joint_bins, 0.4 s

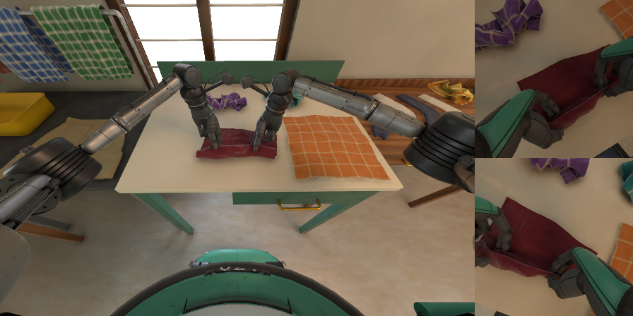R joints 78 34 -79 85 87 -85 64, 468 -62 883, -67 29 -69, 70 -7 -71, 0, tips 16 43 122, 23 55 125, 6 55 124, -10 43 56, -22 41 51. L joints 64 27 -57 81 72 -99 50, 475 72 891, -70 -20 -69, -71 5 70, 29, tips 15 -25 124, 24 -69 125, 7 -69 125, -10 -40 66, -22 -39 60. Torso joints 260. Base. Head 0 48. Camera 124 0 1303, 58 0 -81, 0 -100 0

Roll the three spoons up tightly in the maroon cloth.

135 138 131 149 112 137 131 55 127 116 130 128 136 129 128 136 130 128 127 132 129 126 132 128 139 133 153 117 138 135 96 128 129 128 128 127 128 128 127 128 128 128 128 128 128 128 128 128 128 128 128 128
